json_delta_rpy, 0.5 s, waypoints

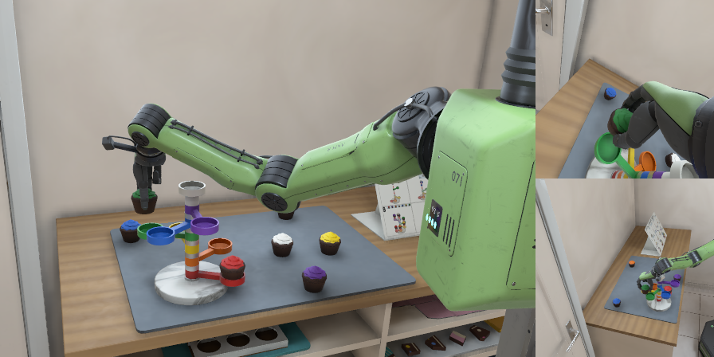R 531 -597 207, 1 0 -100, 6 -100 0, 45, tips 15 16 124, 24 75 125, 6 76 125, -10 42 59. Base. Camera 433 558 671, -14 -93 -34, -99 14 5

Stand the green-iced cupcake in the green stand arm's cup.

{"arm": {"position": {"x": -13.4, "y": 25.8, "z": -10.7}, "rotation": {"roll": -0.1, "pitch": 0.1, "yaw": -2.4}, "grip": 0.30, "thumb": {"thumb_x": -0.6, "thumb_y": 5.5, "thumb_z": -0.8}, "index": {"index_x": 0.0, "index_y": -4.0, "index_z": -1.0}, "middle": {"middle_x": 0.0, "middle_y": -4.0, "middle_z": -1.0}, "ring": {"ring_x": 0.0, "ring_y": 0.0, "ring_z": -0.1}}}
